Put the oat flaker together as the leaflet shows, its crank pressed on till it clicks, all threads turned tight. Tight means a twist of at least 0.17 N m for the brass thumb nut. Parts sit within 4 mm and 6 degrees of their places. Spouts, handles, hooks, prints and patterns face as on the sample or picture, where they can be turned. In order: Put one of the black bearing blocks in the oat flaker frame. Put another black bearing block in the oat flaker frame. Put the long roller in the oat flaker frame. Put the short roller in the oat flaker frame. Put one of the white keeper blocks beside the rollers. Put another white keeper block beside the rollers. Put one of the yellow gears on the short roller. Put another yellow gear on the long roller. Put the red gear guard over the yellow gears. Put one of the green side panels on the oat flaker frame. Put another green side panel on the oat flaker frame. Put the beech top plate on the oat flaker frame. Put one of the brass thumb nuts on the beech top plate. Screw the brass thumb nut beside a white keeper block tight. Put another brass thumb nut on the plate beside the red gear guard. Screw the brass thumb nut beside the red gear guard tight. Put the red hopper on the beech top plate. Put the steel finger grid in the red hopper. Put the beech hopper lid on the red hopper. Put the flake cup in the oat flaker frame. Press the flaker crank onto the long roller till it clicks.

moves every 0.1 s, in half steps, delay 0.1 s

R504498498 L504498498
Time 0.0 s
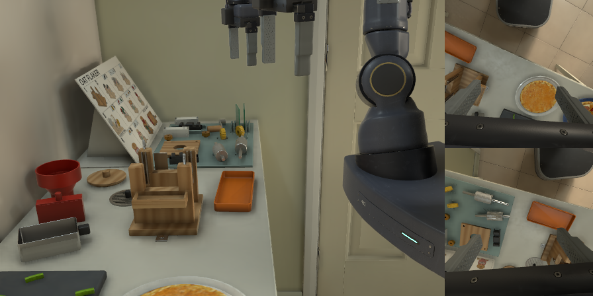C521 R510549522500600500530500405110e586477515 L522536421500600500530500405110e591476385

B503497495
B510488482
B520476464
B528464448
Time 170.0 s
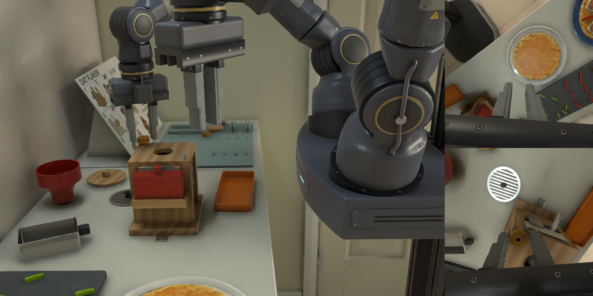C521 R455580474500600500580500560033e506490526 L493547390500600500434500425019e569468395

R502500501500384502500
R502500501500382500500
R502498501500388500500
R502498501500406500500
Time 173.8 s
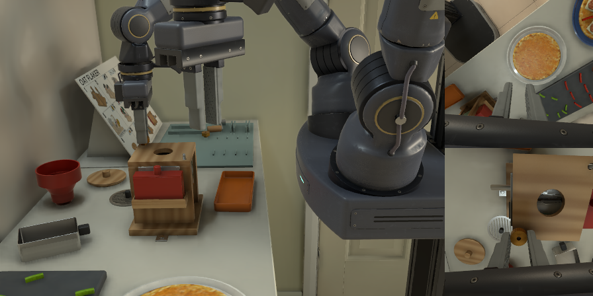C521 R455580474499600500488500401024e516483508 L493547390500600500434500425019e569468394

R505498503500572500500
R505498503500562500500
R504498501500558500500
R504498501500558500500
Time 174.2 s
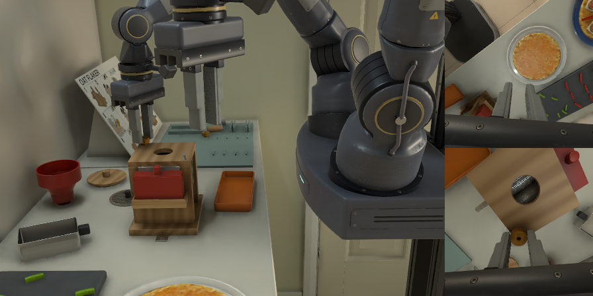C521 R455581475499600500439500421024e518483503 L493547390500600500434500425019e569468395

R504498501500556500500
R504498501500558500500
R504498501498558500500
R504498501498556500500
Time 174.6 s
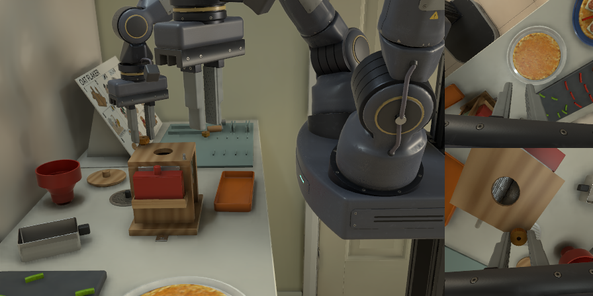C521 R455581475499600500412500452024e519483500 L493547390500600500434500425019e569468395

R504498501498556500500
R504498501500558500500
R504498501500558500500
R504498501500558500500
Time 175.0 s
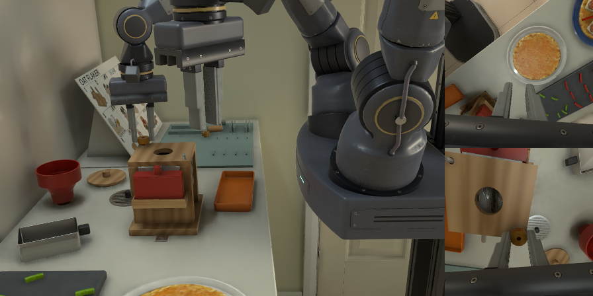C521 R455581475499600500400499492024e521483496 L493547390500600500434500425019e569468395

R504498501498558500500
R504498501498558500500
R502498501500558500500
R502498501500558500500
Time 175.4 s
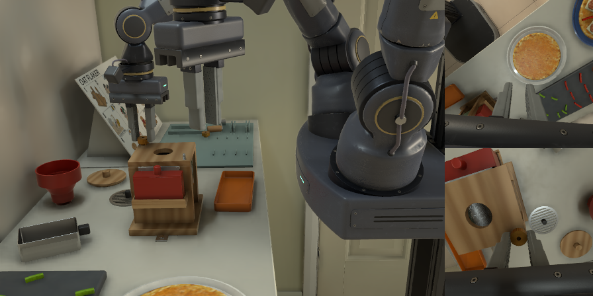C521 R455581475499600500406499533024e523484492 L493547390500600500434500425019e569468395

R502498501500556500500
R502498501500556500500
R502498501500556500510
R502498501500542500509
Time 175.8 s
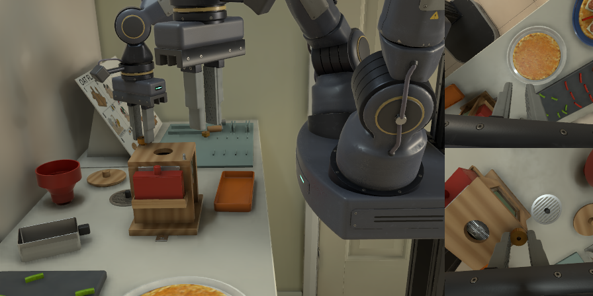C521 R455581475499600500427499568024e524485488 L493547390500600500434500425019e569468395

R502498501500522500500
R502498501500510500500
hold
hold
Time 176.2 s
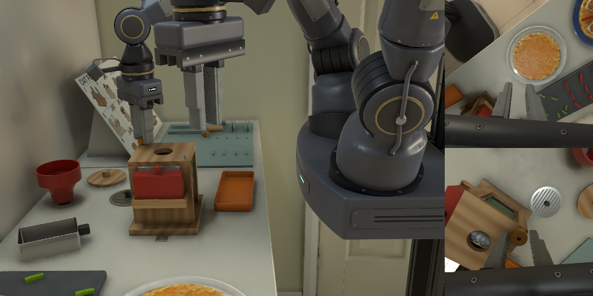C521 R455580474499600500439499579033e525486486 L493547390500600500434500425019e569468395

hold
hold
R502498501498476500500
R502498501500450500500
R503498503500420500500
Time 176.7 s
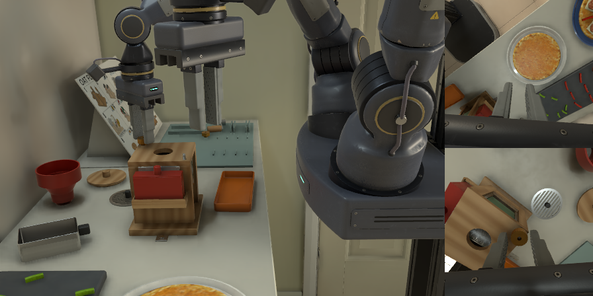C521 R455580474500600500426500568033e524485488 L493547390500600500434500425019e569468395

R500498502500398500500
R500498502500386500500
R502498501500382500500
R502498501500382500500
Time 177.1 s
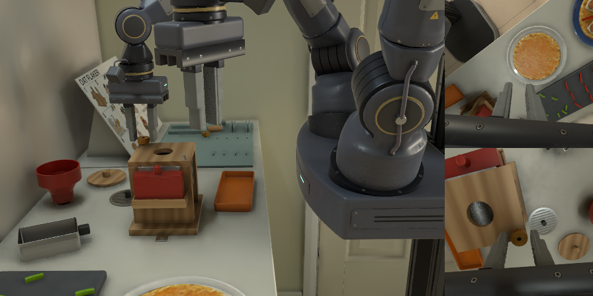C521 R455580474500600500400500497033e521484496 L493547390500600500434500425019e569468395

R502498501500382500500
R500498502500382500500
R503498503500384500500
R503498503500382500500
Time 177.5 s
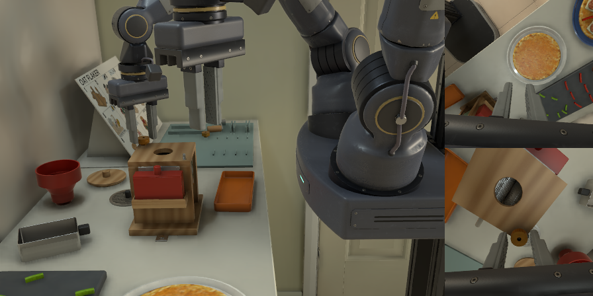C521 R455580475500600500436500424033e517483504 L493547390500600500434500425019e569468395

R502500501500384500500
R502500501500382500500
R502498501500384500500
R502498501500384500500
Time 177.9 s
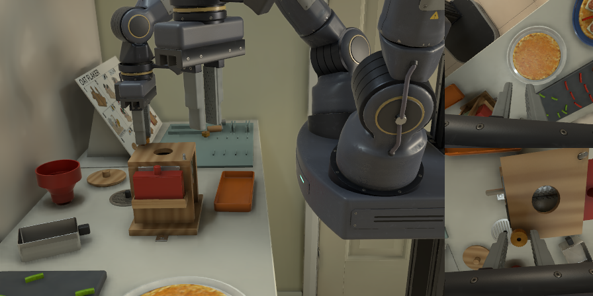C521 R455580474500600500513500401033e514484511 L493547390500600500434500425019e569468395

R502498501500384500500
R500498502500382500500
R500498502500386500500
R502500501500384500500
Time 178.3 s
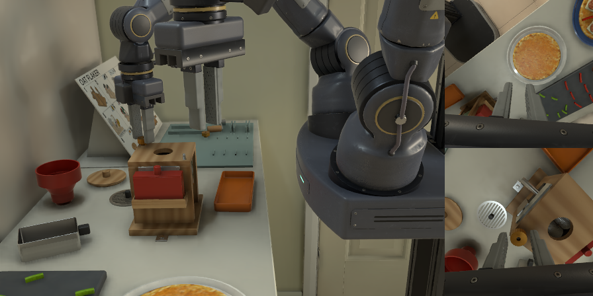C521 R455580474500600500582500443033e511486518 L493547390500600500434500425019e569468395

R502500501500384502500
R502500501500384502500
R502498501500382500500
R503498503500384500500
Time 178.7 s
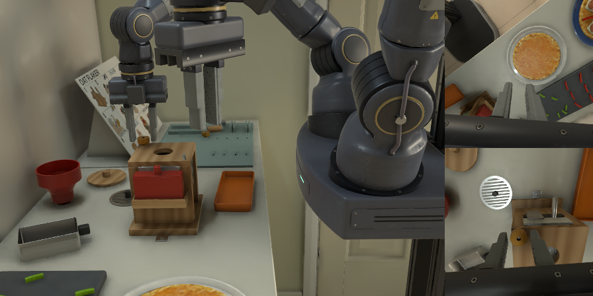C521 R455580474500600500597500523033e507489523 L493547390500600500434500425019e569468395

R503498503500388500500
R502500501500412500500
R502500501500432500500
R502498501500446500500
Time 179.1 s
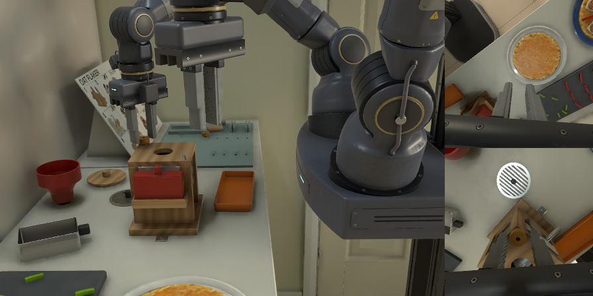C521 R455580475500600500563500578033e505491528 L493547390500600500434500425019e569468395

R502498501500450500487
R502500500500464500500
R502500501500478500500
hold
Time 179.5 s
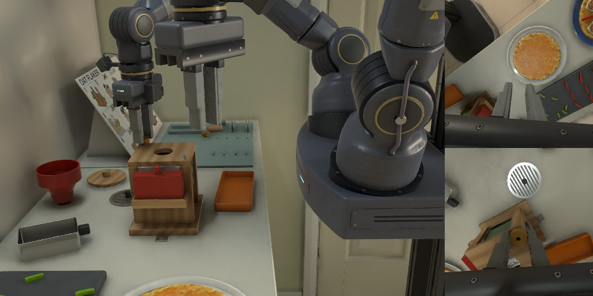C521 R455580474500600500540500592024e504493529 L493547390500600500434500425019e569468395

hold
R503498503500500500500
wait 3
R503498503500524500500
R503498503500546500500
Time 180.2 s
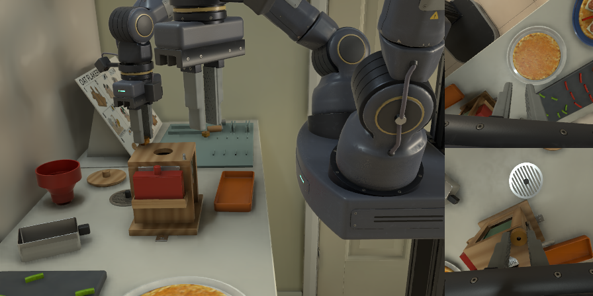C521 R455580474500600500539500592024e504493529 L493547390500600500434500425019e569468394

R503498503500558500500
R503498503500560500500
R503498503500560500500
R503498503500560500500
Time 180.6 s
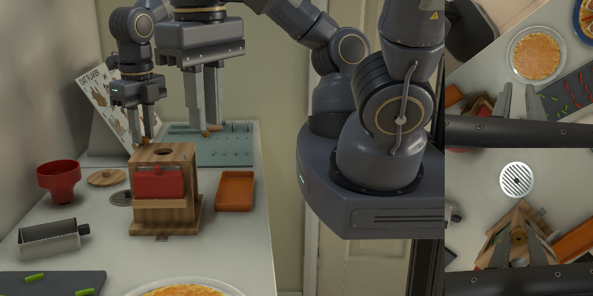C521 R455580474500600500572500570024e506491526 L493547389500600500434500425019e569468394

R503498503500562500500
R503498503500560500500
R503498503500560500500
R503498503500560500500
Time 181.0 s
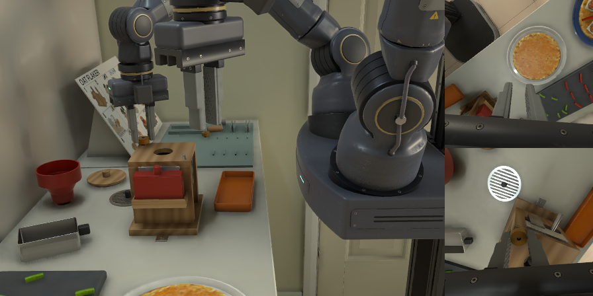C521 R455580474500600500594500534024e507489524 L493547390500600500434500425019e569468395

R503498503500560500500
R503498503500560500500
R503498503500560500500
R503498503500560500500
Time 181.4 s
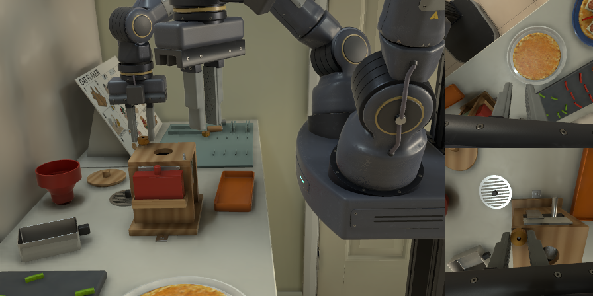C521 R455581474500600500600500493024e509488521 L493547390500600500434500425019e569468395

R503498503500560500500
R503498503500560500500
R503498503500558500500
R505498503500560500500
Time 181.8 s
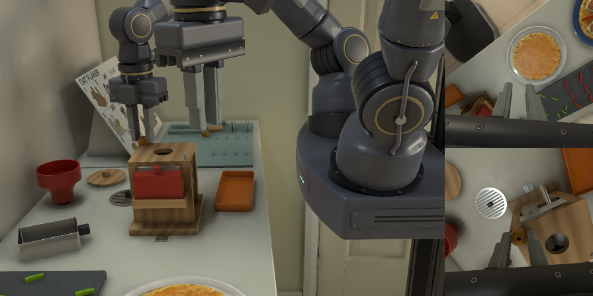C521 R455581474500600500588500453024e510486518 L493547390500600500434500425019e569468395

R505498503500562500500
R505498503500560500500
R505498503500560500500
R505498503500558500500
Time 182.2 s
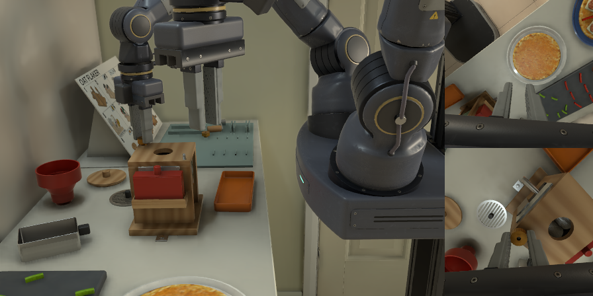C521 R455581474500600500562500421024e512485515 L493547390500600500434500425019e569468395

R502498501500488500500
hold
hold
hold
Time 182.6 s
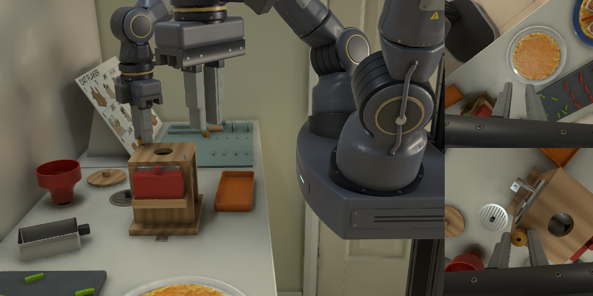C521 R455581474500600500562500421024e512485515 L493547390500600500434500425019e569468395

hold
R500498502500500500510
R500498502500500500507
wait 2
R502496501
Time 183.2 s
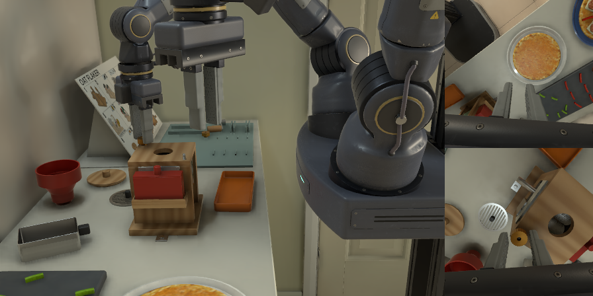C521 R455580474500600500562500421031e512485515 L493547390500600500434500425019e569468395

R504484501
R505472511
R513470544498496500500
R521478577500490500508
